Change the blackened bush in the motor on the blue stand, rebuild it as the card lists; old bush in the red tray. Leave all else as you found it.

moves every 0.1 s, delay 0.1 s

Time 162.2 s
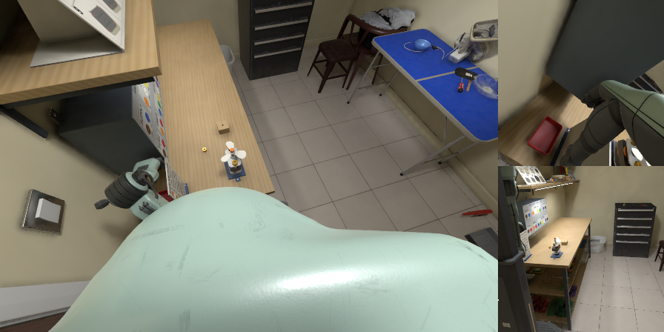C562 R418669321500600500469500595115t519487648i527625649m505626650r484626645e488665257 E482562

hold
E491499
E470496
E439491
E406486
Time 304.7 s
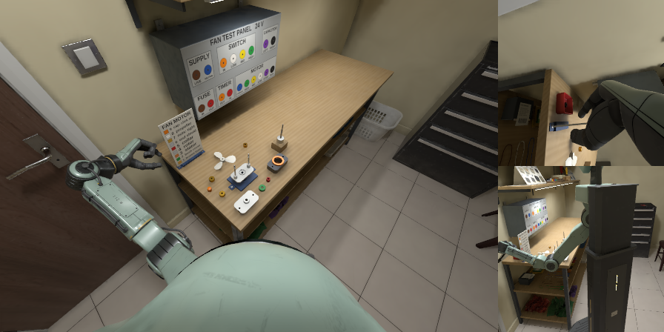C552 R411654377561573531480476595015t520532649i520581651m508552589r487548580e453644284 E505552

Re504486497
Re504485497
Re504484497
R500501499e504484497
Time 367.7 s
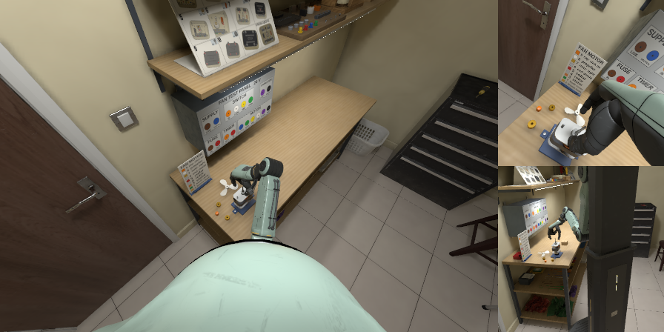C552 R492698367497600498423498564030t519522649i519590650m508552589r487548579e509667267 E505552

R476522471513494490500t500508500i500495500
R479528474513494490500t500503500i500496500
R482536477513495490500
R487541483510496492500t501505498i501491498m500500499r500500499
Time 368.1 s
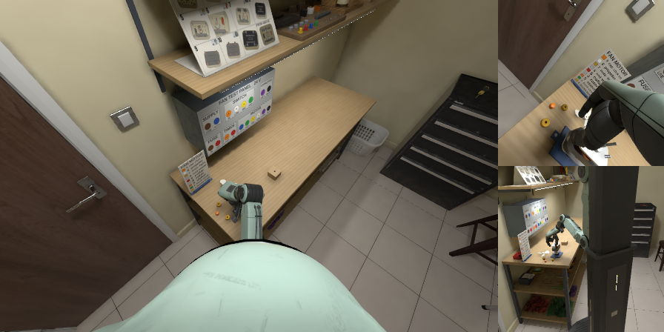C552 R482710356512597519418499557017t519531649i520582650m508552589r487548579e507669245 E505552

R491542489507497495500t500502499i500498499m500500501r500500501
R496534495504498497500t500500501i500501500r500500501
R499523498502499499500t500498501
R500511500
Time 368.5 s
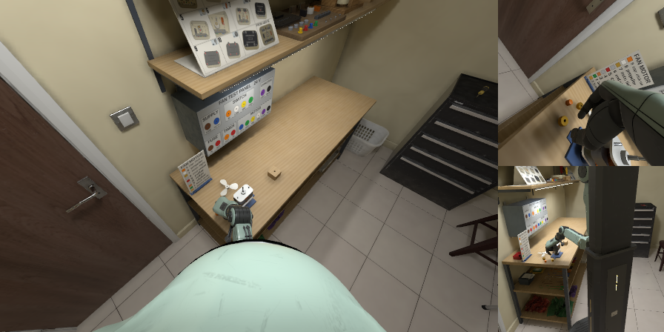C552 R479725352519594528415501553015t519532649i520579649m508552590r487548580e508669238 E505552

hold
R500500500
hold
R499501500
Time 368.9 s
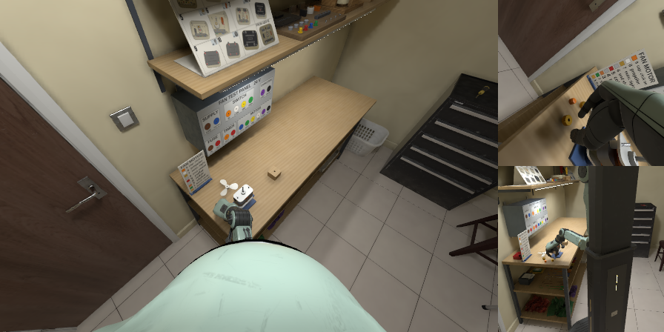C552 R479727352518594529415500553015t520532649i520580650m508552590r487548580e508669238 E505552

R495506500
R492511499
R494515499
R498517499
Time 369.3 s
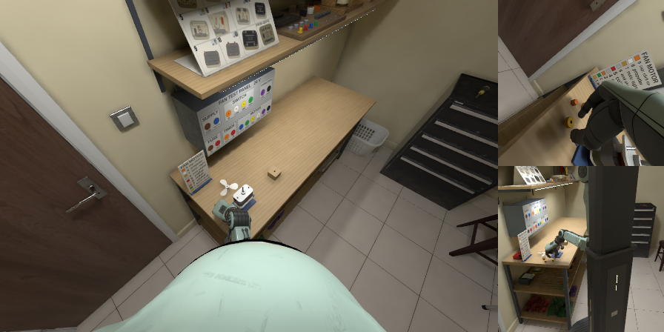C552 R477731351518594529415500553015t520532649i520580650m508552590r487548580e508669238 E505552

R500514500
R500508500
R500503500
hold
